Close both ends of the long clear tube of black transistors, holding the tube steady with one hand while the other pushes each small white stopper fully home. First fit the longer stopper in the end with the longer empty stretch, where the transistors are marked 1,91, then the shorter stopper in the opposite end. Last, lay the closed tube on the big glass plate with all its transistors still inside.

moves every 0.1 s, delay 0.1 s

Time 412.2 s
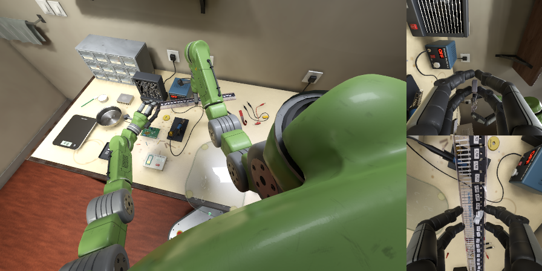C561 R493661388500600500482500598037t518473645i518526645m482526646r482473646e518622319 L438662381542500591500400500000t518507646i518494646m482491648r482511648e437630257 E468560

R504498499 L495499497
R505498499 L493498497
R506498500 L492498497
R506498500 L492499497
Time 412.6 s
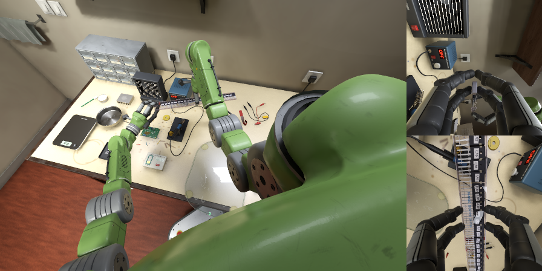C561 R494661388500600500482500598037t518473645i518526645m482526646r482473646e518622319 L437662381542500591500400500000t518507646i518494646m482491648r482511648e436630257 E468560

R506498500 L493499497
R506498499 L493499497
R506498499 L493499497
R505498499 L493499497
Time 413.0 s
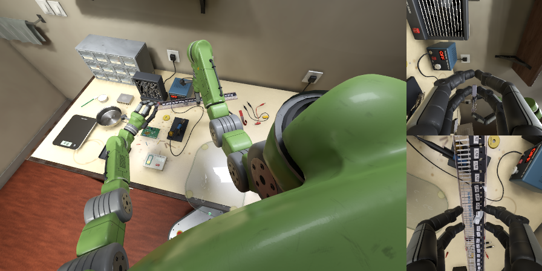C561 R495661388500600500482500598037t518473645i518526645m482526646r482473646e519622319 L435662380542500591500400500000t518507646i518494646m482491648r482511648e435630258 E468560

R505498500 L493499497
L493499497
R503499499 L494498498
L496498498
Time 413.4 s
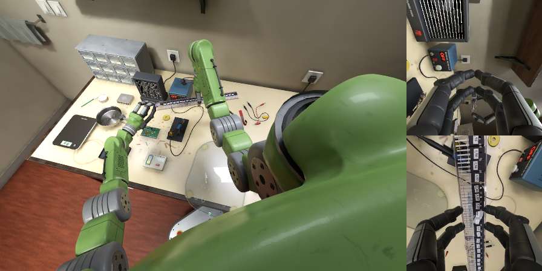C561 R497661389500600500482500598037t518473645i518526645m482527646r482473646e519622319 L433662380542500591500400500000t518507646i518494646m482495647r482507647e434630258 E468560

L498499498
L499499498
hold
hold
L491494494500500502500
